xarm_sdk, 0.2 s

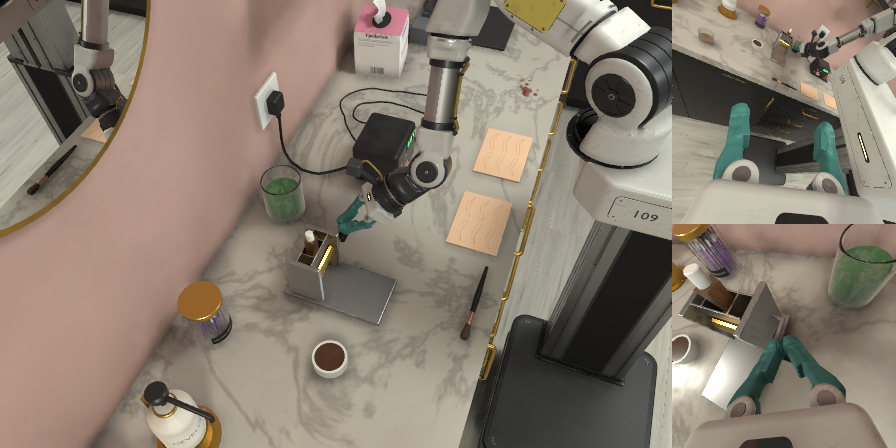R 176 -560 87, 40 -67 -62, -86 -52 1, 0. L 367 108 315, -19 -89 -41, -96 7 28, 72. Camera 776 -272 938, -55 -28 -79, -39 92 -6
right.set_servo_cartesian([175.5, -560.3, 87.3, 179.4, -51.4, -58.4])
right.set_gripper_position(0)
left.set_servo_cartesian([366.8, 108.4, 315.4, 145.0, -60.2, -63.2])
left.set_gripper_position(850)

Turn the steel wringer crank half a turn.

right.set_servo_cartesian([175.8, -560.5, 81.8, 180.0, -51.0, -59.1])
left.set_servo_cartesian([367.4, 107.4, 315.2, 145.1, -60.2, -63.2])
